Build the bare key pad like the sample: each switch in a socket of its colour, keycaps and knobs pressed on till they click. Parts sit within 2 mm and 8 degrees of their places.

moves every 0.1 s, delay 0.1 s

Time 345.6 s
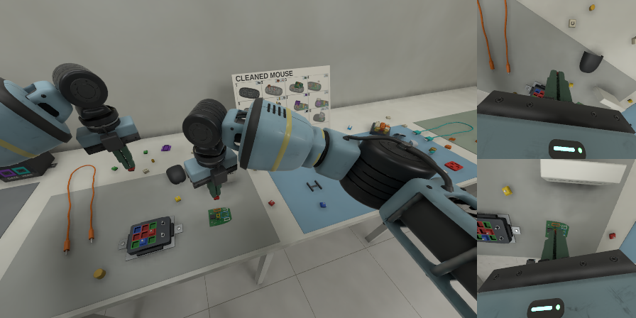C543 R487598318500600500583500555003e564553298 L426586332500600500583500555003e384551275 E500543

B482529513
B483527512
B484526511
B484524511
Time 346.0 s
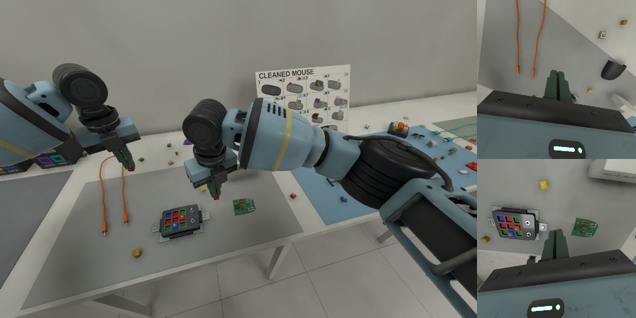C543 R487598318500600500583500555003e563553298 L426586332500600500583500555003e384551274 E500543

B485523510
B487521509
B488519509
B489518508
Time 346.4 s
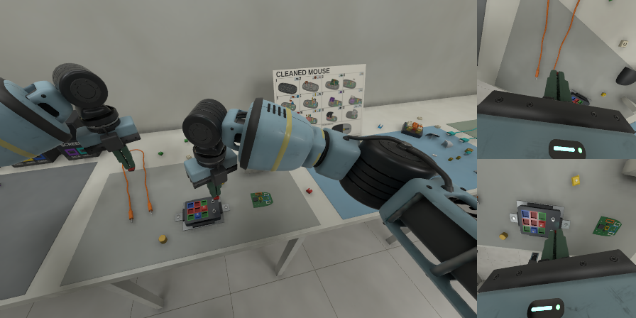C543 R487598318500600500583500555003e563553298 L426586332500600500583500555003e383551274 E500543

B490516507
B491514506
B492512506
B494510505
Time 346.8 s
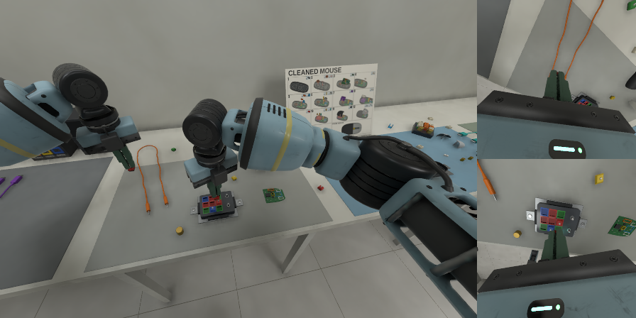C543 R487598318500600500583500555003e562553298 L426586332500600500583500555003e383551274 E500543

B495508504
B496507503
B497505502
B498503501
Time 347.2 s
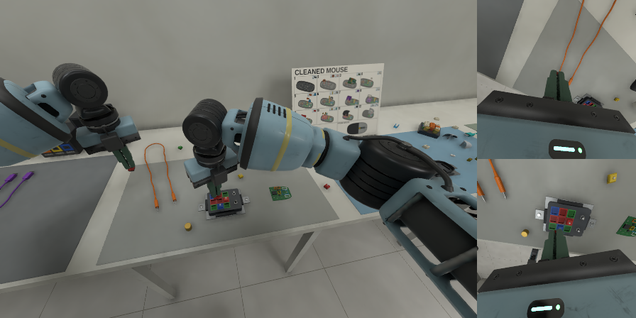C543 R487598318499600500583500555003e562553297 L426586332500600500583500555003e382551273 E500543

hold
hold
hold
hold
